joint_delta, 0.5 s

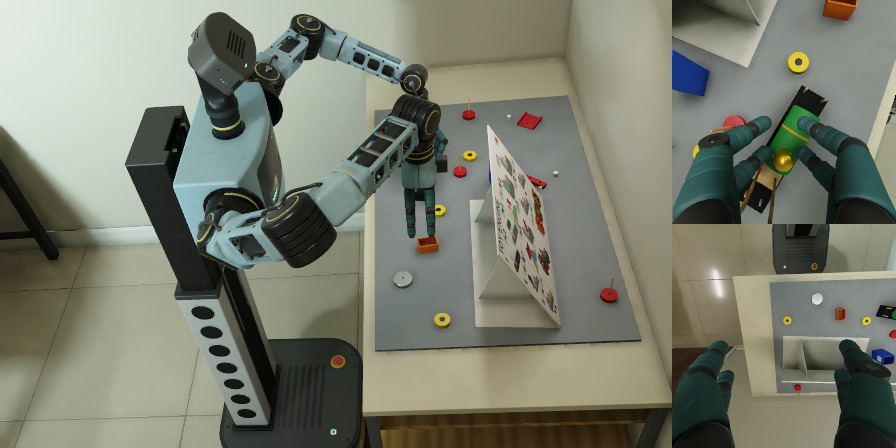R joints 136 35 -114 100 -54 90 147, 433 -130 1202, 0 0 -100, 0 100 0, 112, tips 19 -66 131, 19 66 131, -19 66 131, -19 -66 131. L joints 60 78 -83 93 -78 56 -152, 454 370 882, 13 -34 -93, -94 -35 0, 26, tips 19 21 131, 19 -21 131, -19 -22 131, -19 22 131. Torso joints 756. Base. Camera 450 -1116 2213, -13 68 -72, 99 6 -13

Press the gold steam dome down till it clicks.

L514516512518502524509495t500495500i500505500m500504500r500495500 B500500500
